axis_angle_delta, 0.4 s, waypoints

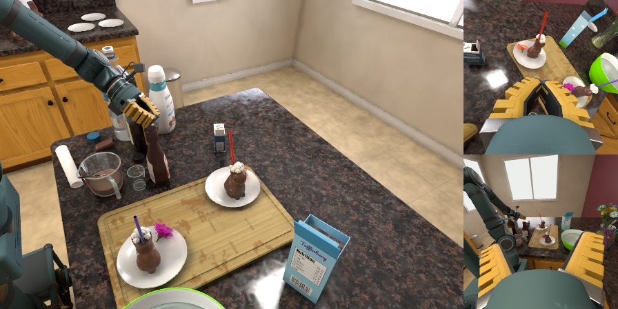R 337 -81 475, -15 99 -7, 98 16 10, 87. L 42 590 234, 64 49 -59, 72 -65 25, 0. Camera 721 445 689, -65 38 -66, 49 87 2

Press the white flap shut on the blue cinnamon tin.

right position: 0.0 -0.1 0.0
left position: -1.3 5.6 0.7; rotation: 0.28 0.95 0.16 15.7; gripper: 0.0
